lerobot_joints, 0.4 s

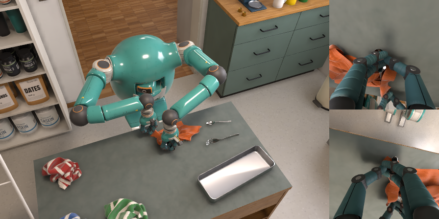R joints 110 57 -70 124 96 -91 -15, 388 -81 886, -1 0 -100, -30 95 1, 0, tips 0 -3 144, 12 3 145, -12 2 146. L joints 130 38 -96 86 -70 76 -1, 513 -10 884, -1 0 -100, 30 -95 0, 0, tips 0 8 143, 12 0 144, -12 -1 144. Torso joints 386. Base. Camera 1274 -280 2101, -62 20 -76, 32 95 -1
{"right_j1.pos": 110.0, "right_j2.pos": 56.6, "right_j3.pos": -69.7, "right_j4.pos": 124.4, "right_j5.pos": 96.4, "right_j6.pos": -90.6, "right_j7.pos": -15.1, "right_grip.pos": 0, "right_thumb_x.pos": 0.0, "right_thumb_y.pos": -2.7, "right_thumb_z.pos": 143.7, "right_index_x.pos": 11.5, "right_index_y.pos": 2.8, "right_index_z.pos": 144.5, "right_middle_x.pos": -11.5, "right_middle_y.pos": 1.6, "right_middle_z.pos": 145.9, "left_j1.pos": 130.5, "left_j2.pos": 37.9, "left_j3.pos": -96.2, "left_j4.pos": 86.0, "left_j5.pos": -70.4, "left_j6.pos": 75.9, "left_j7.pos": -1.0, "left_grip.pos": 0, "left_thumb_x.pos": 0.0, "left_thumb_y.pos": 7.5, "left_thumb_z.pos": 143.0, "left_index_x.pos": 11.5, "left_index_y.pos": 0.1, "left_index_z.pos": 144.3, "left_middle_x.pos": -11.5, "left_middle_y.pos": -1.0, "left_middle_z.pos": 144.0, "t1.pos": 386.0, "forward.pos": 0.0, "left.pos": 0.0, "turn_left.pos": 0.0}

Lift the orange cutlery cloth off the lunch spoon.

{"right_j1.pos": 109.4, "right_j2.pos": 56.4, "right_j3.pos": -70.1, "right_j4.pos": 124.5, "right_j5.pos": 95.5, "right_j6.pos": -90.2, "right_j7.pos": -15.0, "right_grip.pos": 0, "right_thumb_x.pos": 0.0, "right_thumb_y.pos": 6.6, "right_thumb_z.pos": 138.8, "right_index_x.pos": 11.5, "right_index_y.pos": -2.7, "right_index_z.pos": 141.8, "right_middle_x.pos": -11.5, "right_middle_y.pos": -7.6, "right_middle_z.pos": 141.4, "left_j1.pos": 130.3, "left_j2.pos": 37.9, "left_j3.pos": -96.3, "left_j4.pos": 86.3, "left_j5.pos": -70.6, "left_j6.pos": 75.6, "left_j7.pos": -0.9, "left_grip.pos": 0, "left_thumb_x.pos": 0.0, "left_thumb_y.pos": 2.4, "left_thumb_z.pos": 141.1, "left_index_x.pos": 11.5, "left_index_y.pos": 3.6, "left_index_z.pos": 143.0, "left_middle_x.pos": -11.5, "left_middle_y.pos": 1.7, "left_middle_z.pos": 142.8, "t1.pos": 386.0, "forward.pos": 0.0, "left.pos": 0.0, "turn_left.pos": 0.0}
